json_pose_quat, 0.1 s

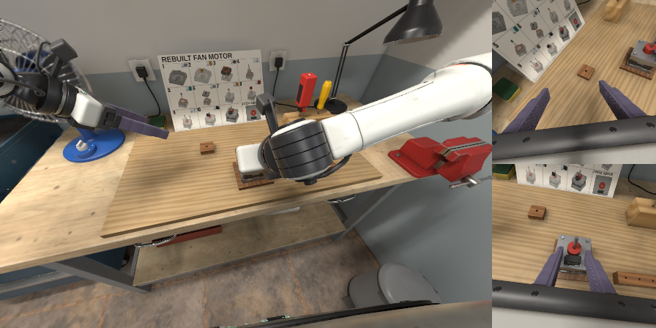R 474 -76 1016, 70 7 -71, 9 -100 0, 44. L 578 204 1071, 49 -51 -70, -72 -69 0, 102. Base. Camera 150 -10 1331, 69 -9 -72, -12 -99 0
{"right": {"position": [0.474, -0.076, 1.016], "rotation": [0.018, -0.923, -0.043, -0.382], "gripper": 0.044}, "left": {"position": [0.578, 0.204, 1.071], "rotation": [0.151, 0.850, -0.361, 0.354], "gripper": 0.102}, "base": [0.000, 0.000, 0.000]}

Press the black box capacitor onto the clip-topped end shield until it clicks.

{"right": {"position": [0.473, -0.076, 1.043]}}
